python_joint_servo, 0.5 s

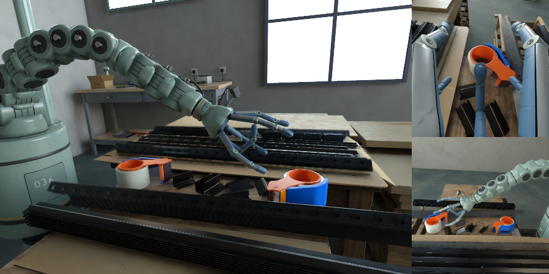R joints -6 21 -11 15 -90 0 -116, 821 270 124, 79 27 -55, -21 -72 -65, 130, tips 0 -100 191, 95 -31 192, 44 60 192, 23 -32 116, -71 -23 191. Torso joints 14. Camera 1040 -325 352, -55 79 -27, 83 56 -5
arm.servo_j([-0.096, 0.368, -0.192, 0.258, -1.572, 0.001, -2.030])
arm.gripper.move(0.130)
arm.move_thumb(0.000, -0.100, 0.191)
arm.move_index(0.095, -0.031, 0.192)
arm.move_middle(0.044, 0.060, 0.192)
arm.move_ring(0.023, -0.032, 0.116)
arm.move_little(-0.071, -0.023, 0.191)
torso.move(0.014)

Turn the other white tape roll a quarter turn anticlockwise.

arm.servo_j([-0.192, 0.424, -0.097, 0.200, -1.630, 0.003, -2.115])
arm.gripper.move(0.131)
arm.move_thumb(0.000, -0.100, 0.192)
